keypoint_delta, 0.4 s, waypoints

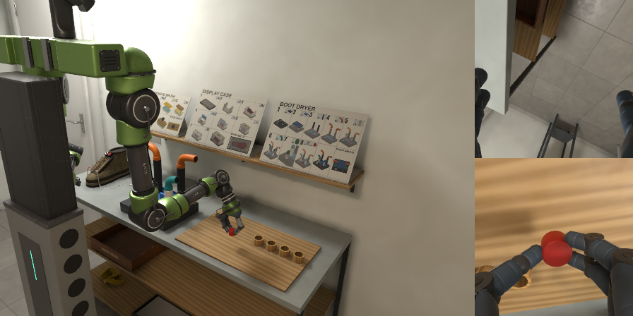R 8 804 1276, 6 99 13, -76 -4 64, 20, tips 0 -18 143, 12 19 146, -12 19 146. L -809 773 1515, -21 90 38, -35 29 -89, 126, tips 0 75 145, 12 -74 147, -12 -74 147. Base. Camera 1700, 1 35 94, 100 -4 0

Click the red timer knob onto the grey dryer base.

R362471560476500522489500487t500534479i500468484m500468484 L500500500 B500500500
